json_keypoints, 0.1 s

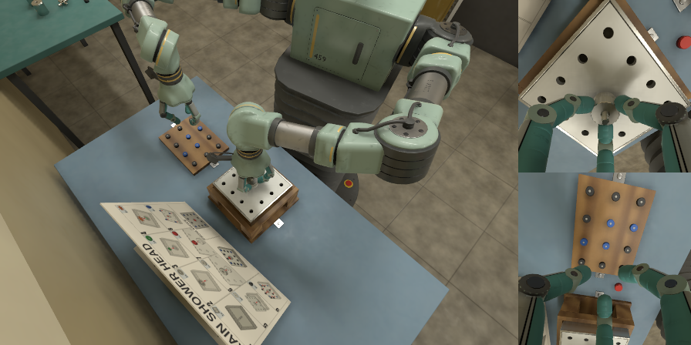R 402 -307 171, 0 0 -100, -82 57 0, 35, tips 0 -26 147, 22 13 147, -22 12 147. L 457 -48 127, 0 0 -100, -47 -88 0, 25, tips 0 20 146, 17 -11 146, -19 -9 146. Base. Camera 744 160 818, -40 -26 -88, -52 85 -1
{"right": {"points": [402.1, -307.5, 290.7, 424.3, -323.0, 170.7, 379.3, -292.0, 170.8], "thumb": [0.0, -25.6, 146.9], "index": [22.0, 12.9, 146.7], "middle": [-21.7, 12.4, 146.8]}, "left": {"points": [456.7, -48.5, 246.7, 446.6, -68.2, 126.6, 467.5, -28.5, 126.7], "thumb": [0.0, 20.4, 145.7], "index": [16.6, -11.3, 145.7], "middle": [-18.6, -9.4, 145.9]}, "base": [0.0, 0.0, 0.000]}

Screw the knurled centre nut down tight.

{"right": {"points": [402.1, -308.0, 290.6, 424.6, -323.6, 170.6, 379.1, -292.3, 170.7], "thumb": [0.0, -25.5, 147.0], "index": [22.4, 13.5, 146.5], "middle": [-21.6, 12.3, 146.8]}, "left": {"points": [455.9, -50.6, 246.2, 444.6, -60.0, 126.2, 467.6, -40.8, 126.3], "thumb": [0.0, -0.1, 135.2], "index": [-6.3, 6.5, 129.8], "middle": [6.4, 4.0, 130.6]}, "base": [0.0, -0.1, 0.000]}
